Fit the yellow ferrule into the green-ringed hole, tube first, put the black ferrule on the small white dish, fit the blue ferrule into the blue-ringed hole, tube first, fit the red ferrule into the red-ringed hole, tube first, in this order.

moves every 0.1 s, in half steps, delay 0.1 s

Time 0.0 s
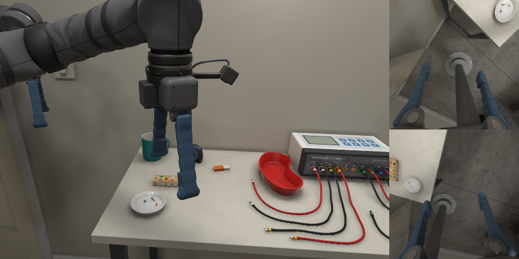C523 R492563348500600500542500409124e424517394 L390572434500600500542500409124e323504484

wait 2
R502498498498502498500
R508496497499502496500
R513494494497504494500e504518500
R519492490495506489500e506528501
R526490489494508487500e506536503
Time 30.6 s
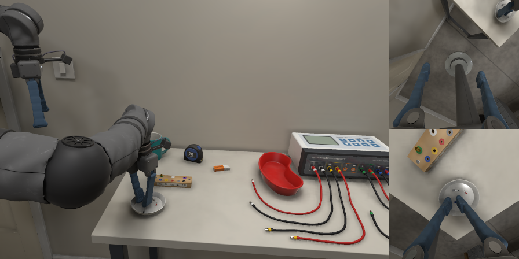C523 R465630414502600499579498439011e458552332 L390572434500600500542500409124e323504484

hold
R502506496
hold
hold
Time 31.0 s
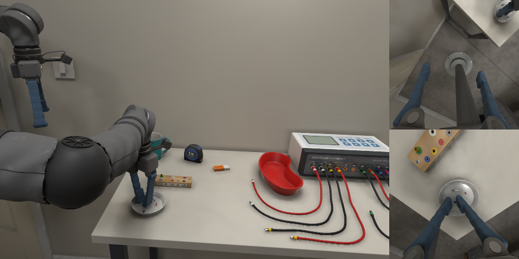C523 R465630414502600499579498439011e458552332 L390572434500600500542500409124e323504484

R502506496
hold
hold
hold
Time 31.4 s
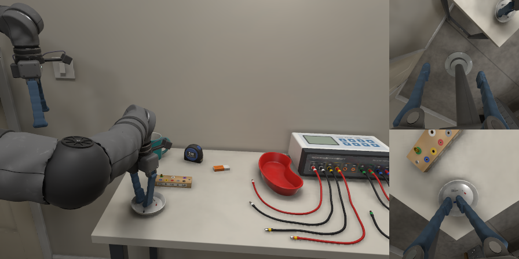C523 R465630414502600499579498439011e458552332 L390572434500600500542500409124e323504484

R502506496
hold
R502506496
hold
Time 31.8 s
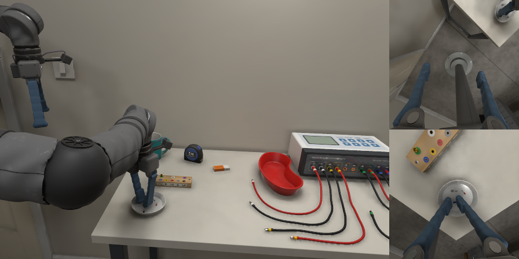C523 R466630413502600499579498439012e458552332 L390572434500600500542500409124e323504484

hold
R500506496
hold
hold
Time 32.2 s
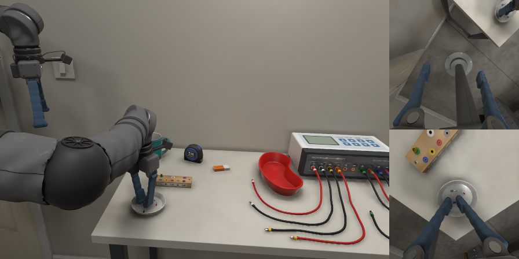C523 R466631413502600499579498439012e458552332 L390572434500600500542500409124e323504484

R500506498
hold
R502506498
hold
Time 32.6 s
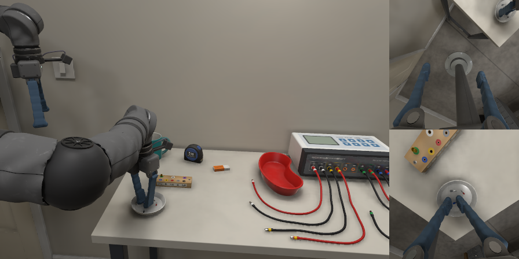C523 R466631413502600499579498439012e458552332 L390572434500600500542500409124e323504484

R500506498
hold
R500504498
hold
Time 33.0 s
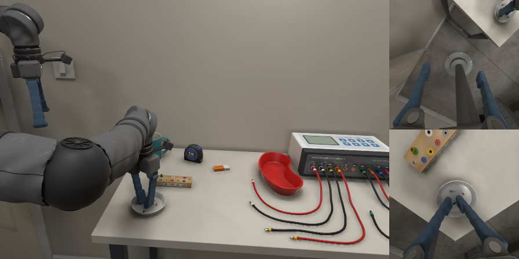C523 R466631413502600499579498439012e458552331 L390572434500600500542500409124e323504484

R500504498500500500497
hold
hold
hold
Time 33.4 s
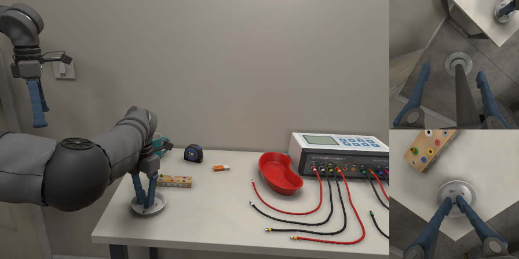C523 R466631413502600499579498439008e458552331 L390572434500600500542500409124e323504484

hold
hold
R500502500
R500500500
hold
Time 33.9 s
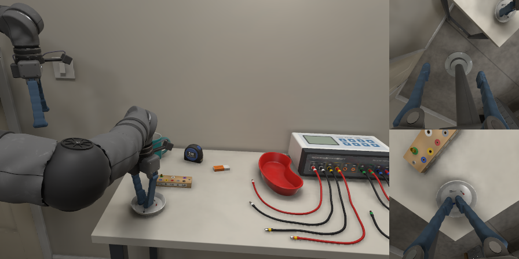C523 R466631413502600499579498439008e458552331 L390572434500600500542500409124e323504484

R500498498500500502500
R500496498502500502500
R500496496
R500496498502500502500
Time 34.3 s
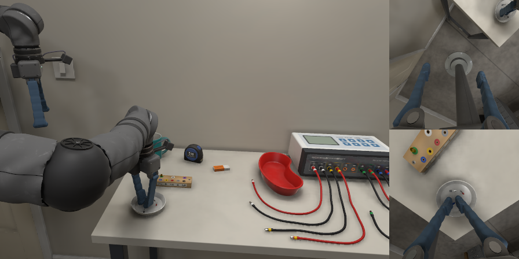C523 R466631413501600499579499439008e458552331 L390572434500600500542500409124e323504484

R500498498
hold
hold
R500500500500500500503
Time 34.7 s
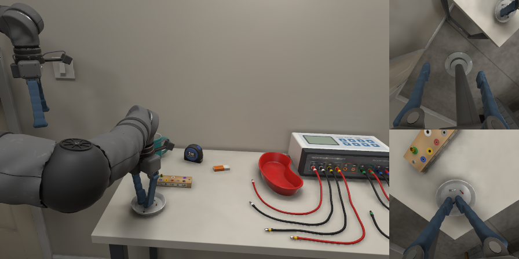C523 R466630412500600500579500439008e459552330 L390572434500600500542500409124e323504484

R500500500500500500503
R500500500500500500503
R500500500500500500503
R500500500500500500496
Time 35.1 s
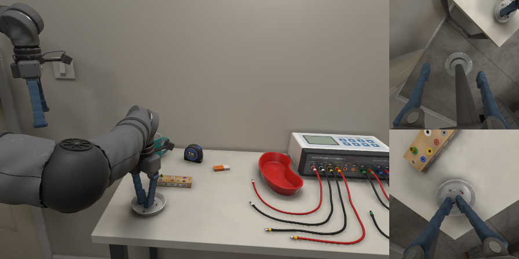C523 R466630412500600500579500439011e459552330 L390572434500600500542500409124e323504484

hold
hold
hold
hold
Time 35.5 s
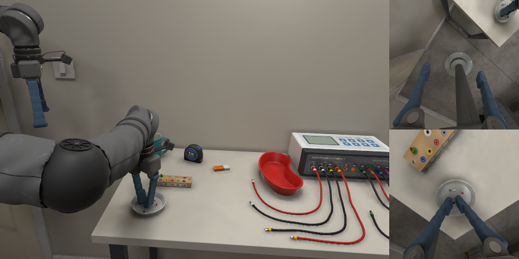C523 R466630412500600500579500439004e459552330 L390572434500600500542500409124e323504484

hold
hold
R500500500500500500497
hold
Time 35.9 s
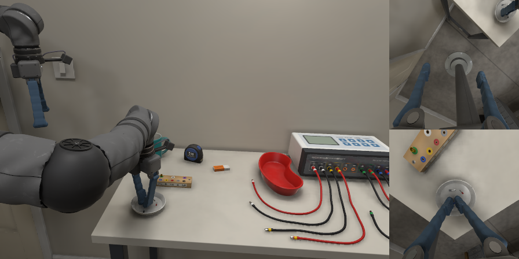C523 R466630412500600500579500439003e459552330 L390572434500600500542500409124e323504484

hold
R500498500506500499500
R500498500512500498500
R500498498519500496500
R500500500519500496500
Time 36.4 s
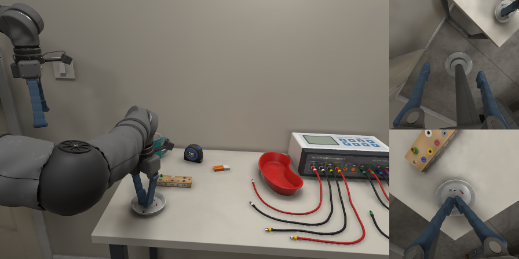C523 R466630412501600504579502439003e459553326 L390572434500600500542500409124e323504484

R500500500514500498500
hold
hold
hold
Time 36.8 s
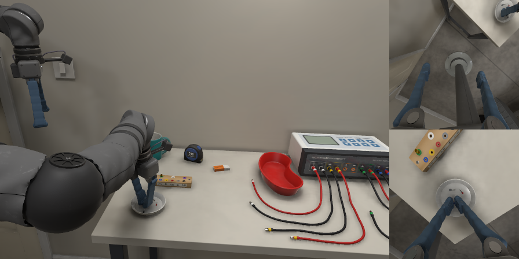C523 R466630412502599512579505439003e459554322 L390572434500600500542500409124e323504484

hold
R500502498
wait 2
R500502500
hold
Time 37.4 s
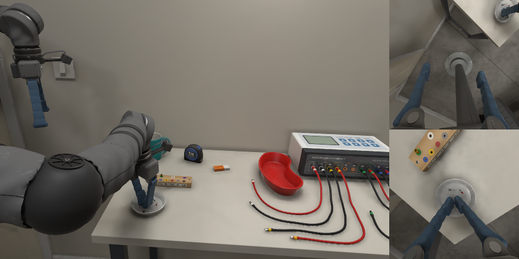C523 R466630412502599512579506439003e459554322 L390572434500600500542500409124e323504484

hold
R500502500498498498503
hold
R500502500500500500500
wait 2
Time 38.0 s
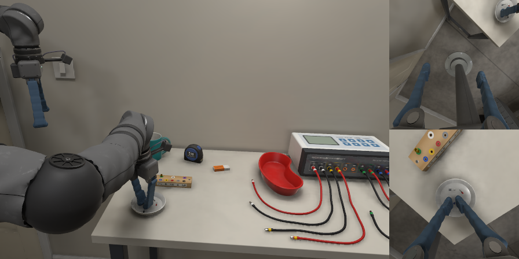C523 R466631412503599512579505439008e459554322 L390572434500600500542500409124e323504484

hold
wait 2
R502498500502500496500
R502498502507500493504
R502498502512500487500
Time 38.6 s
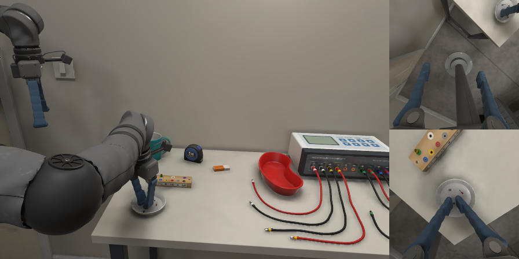C523 R467630412504599513579505439008e459554321 L390572434500600500542500409124e323504484

R500498504514500486500e500498472
R501498504516500484500
R504496502518500482500
R502496502518500482500
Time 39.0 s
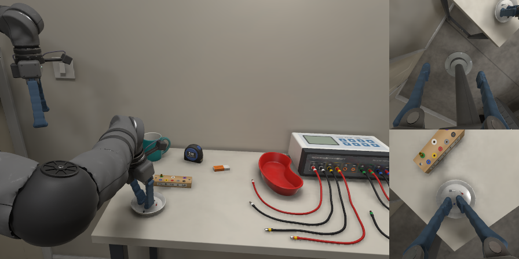C523 R467630413514596522580503440012e458554316 L390572434500600500542500409124e323504484

R501494504518500482500
R501496504516502484500
R504496502516502484500
R504496502514502486500
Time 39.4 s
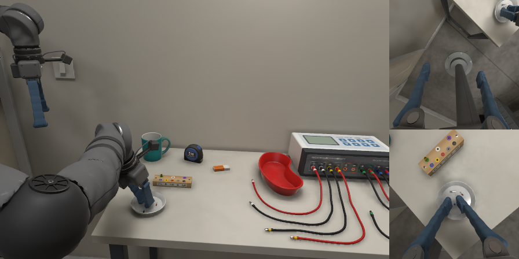C523 R467629413524592532579501439012e457555310 L390572434500600500542500409124e323504484

R502498502511500489500
R500498502509500493500
R500500500
hold
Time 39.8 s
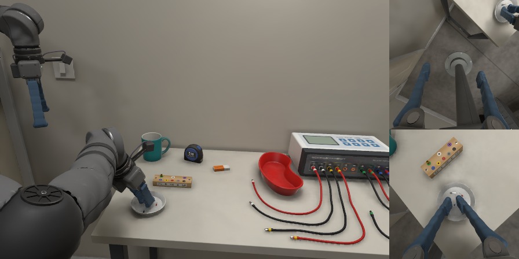C523 R468629414529588537579500439012e457556308 L390572434500600500542500409124e323504484

hold
R500500500500500500488
hold
hold
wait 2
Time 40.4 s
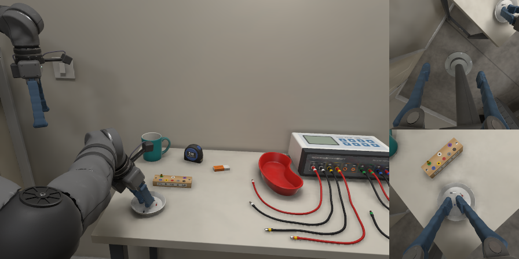C523 R467629414529588537579500439004e457557307 L390572434500600500542500409124e323504484

hold
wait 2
R501490504500498500500
R502478512500494500500
R506464531500484502500
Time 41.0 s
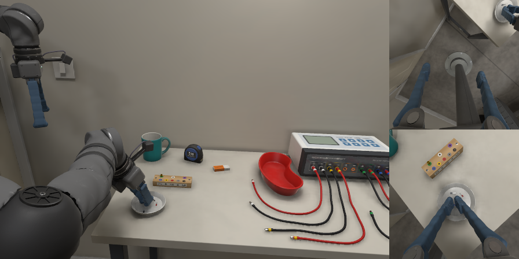C523 R468627414528588538580500440003e457556308 L390572434500600500542500409124e323504484

R512460550500472504500
R517468575499458506500
R523482592501448508500
R524492600503444508500
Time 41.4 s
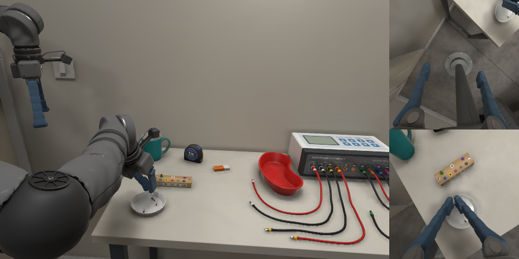C523 R470622426516589542591502459003e458554315 L390572434500600500542500409124e323504484

R524496598505446507500
R520498581508454503500
R515504560506466501500
R508512535504480500500
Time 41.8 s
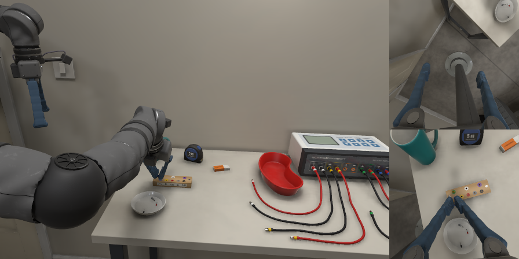C523 R474622441500588547599507488003e458557329 L390572434500600500542500409124e323504484

R504518517
R501514504
hold
hold
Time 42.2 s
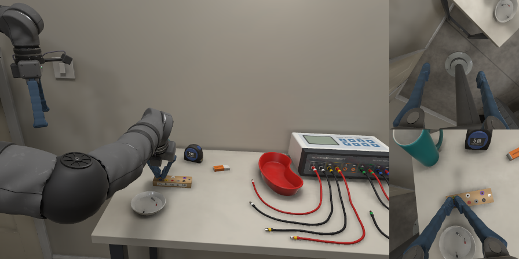C523 R475624443498588548599507491003e457558331 L390572434500600500542500409124e323504484

hold
R500504500
R500506500
R500506500
R500504500
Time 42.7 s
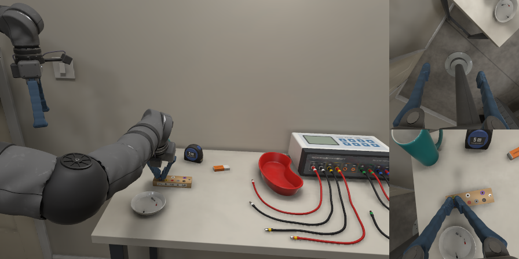C523 R475625443498588547599507491003e457558331 L390572434500600500542500409124e323504484

R500504500
R500504500
hold
hold
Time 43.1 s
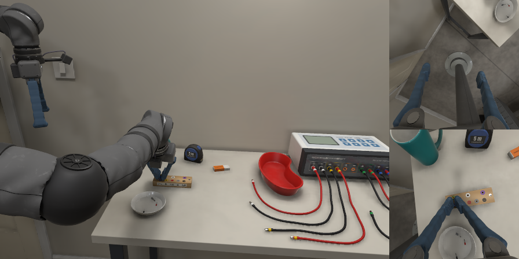C523 R474625443498588547599507491003e457559331 L390572434500600500542500409124e323504484

hold
R500500500
R500502500
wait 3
R500500500500498500510
R500500500500498500503
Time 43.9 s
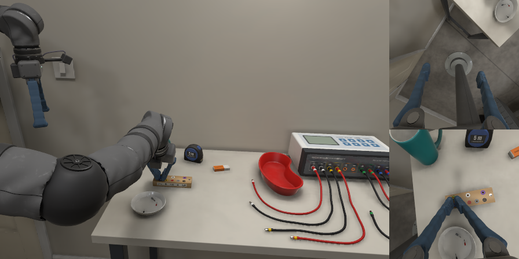C523 R474626443498588547599507491003e457559331 L390572434500600500542500409124e323504484

hold
hold
hold
hold
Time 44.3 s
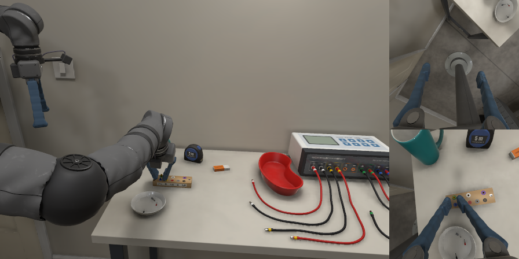C523 R474625443497588547599507492009e457559331 L390572434500600500542500409124e323504484

hold
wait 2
R500490500
R498482498
R500472488496502500500
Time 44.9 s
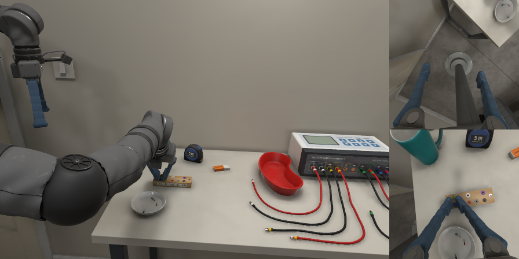C523 R474625443498588547599507492008e457558331 L390572434500600500542500409124e323504484

R499474474488500499504
R500486452478500497500
R501500430468498498500
R501512415460498499500
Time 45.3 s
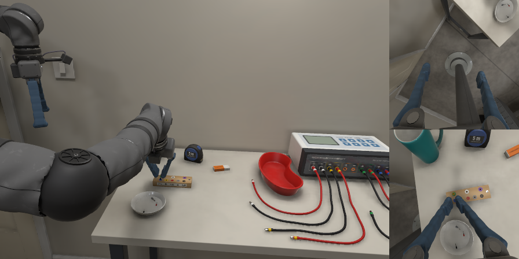C523 R474621437499592540599505491008e458554329 L390572434500600500542500409124e323504484

R501514411458496499500
R501514411456496498500e505466509
R501514413458496497500
R501516426464496497500
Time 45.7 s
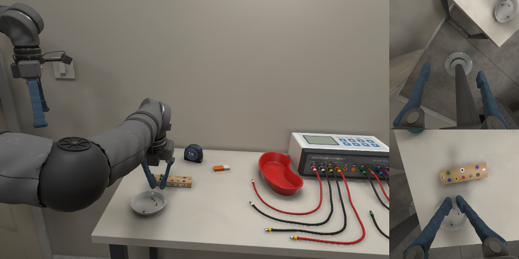C523 R474623422500599516600502493012e459549329 L390572434500600500542500409124e323504484

R499522441470496498500
R498524466
R500526484
hold
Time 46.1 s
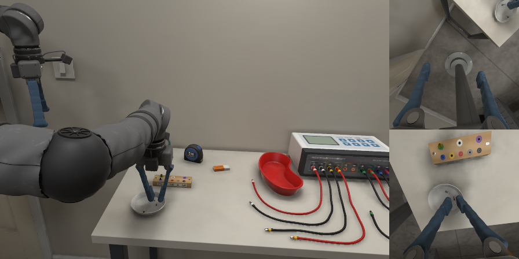C523 R474626413500600502600500494012e459548330 L390572434500600500542500409124e323504484

R500510498
hold
hold
hold
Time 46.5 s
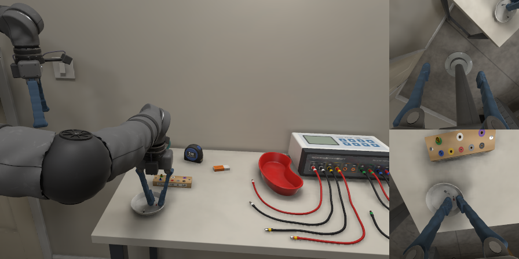C523 R474629412500600500600500494012e459549331 L390572434500600500542500409124e323504484

R500502502500500500495
hold
R500504502
R500502500498500500500
R500504500
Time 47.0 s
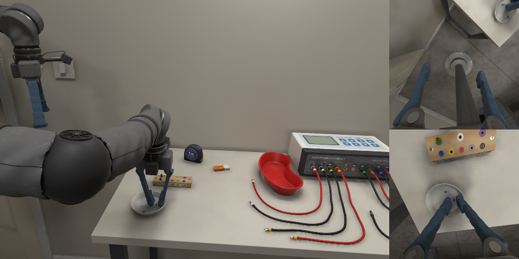C523 R474629412500600500600500494005e459549331 L390572434500600500542500409124e323504484

hold
R500504500500500502500
R500506500
R498506500
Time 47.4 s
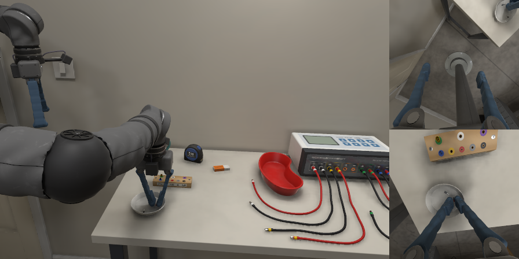C523 R474630412500600500600500494004e459550332 L390572434500600500542500409124e323504484

R496506500500498500500
R494504501500496500500
R494502501
hold
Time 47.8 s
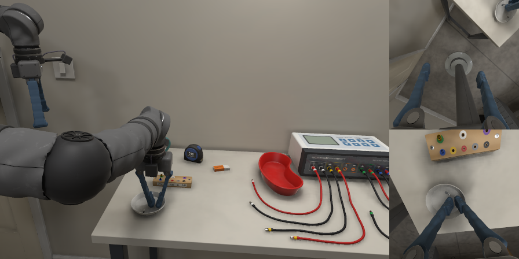C523 R473631412500600500600500496004e459550332 L390572434500600500542500409124e323504484

R498500500500498500500
hold
hold
hold
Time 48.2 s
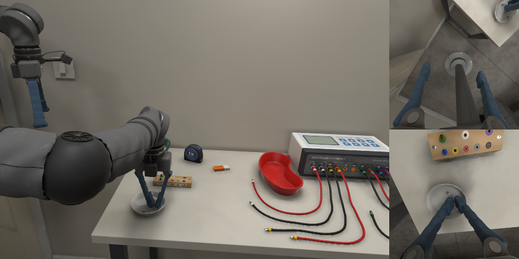C523 R473631412500600500600500497004e459550332 L390572434500600500542500409124e323504484

R498500500500496500500
R498500500500490500500
R496500500500480500500
R496500500500472500500
R494500499500462500500
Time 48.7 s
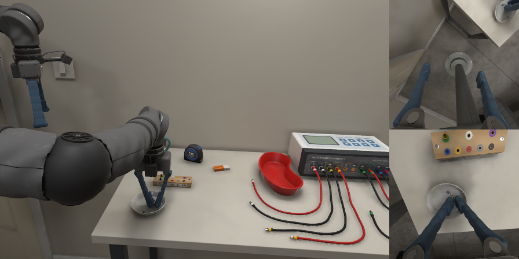C523 R473631412500600500600500505004e459550332 L390572434500600500542500409124e323504484

R494502499500454500500
R494502499500448500500
R496500500500442500500
R496500500500440500500
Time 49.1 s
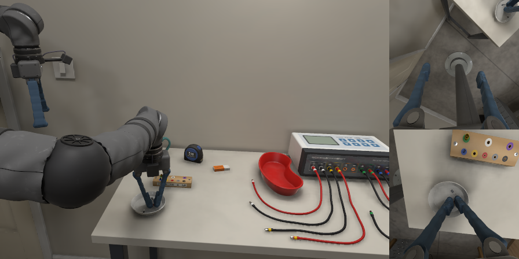C523 R472631412500600499595500533004e459552331 L390572434500600500542500409124e323504484

R496500498500438500500
R496502498500440500500
R496502498500440500500
R494502497500442500500
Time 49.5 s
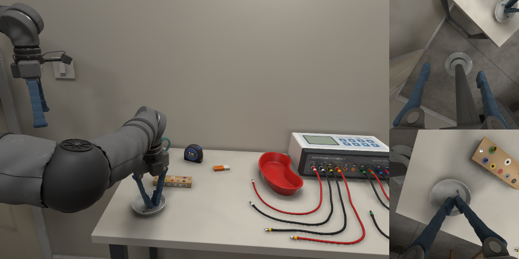C523 R471631412500600500576500565004e458553331 L390572434500600500542500409124e323504484

R494502497500446500500
R494502497500454500500
R498502498500462502500
R498504498500472502500
